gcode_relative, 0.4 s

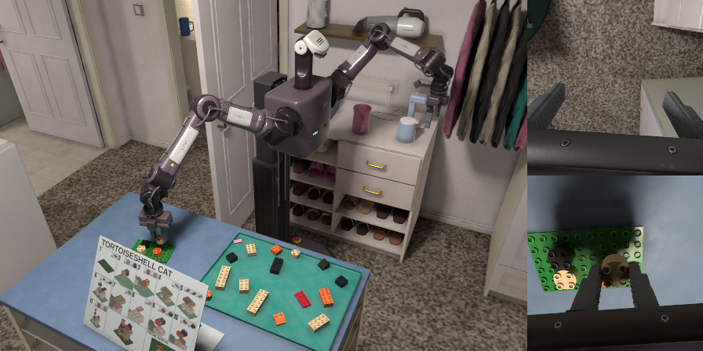R -163 -681 907, 1 0 -100, 92 40 1, 30. L 491 322 1138, 0 0 -100, 0 100 0, 110. Base. Camera 883 -1458 2036, -48 67 -57, 82 57 -3

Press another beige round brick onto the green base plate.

T1 G91 G1 X-6.5 Y0.5 Z-8.8 A0.2 B0.0 C-1.0 S0.3
T2 G91 G1 X0.3 Y-0.1 Z-0.3
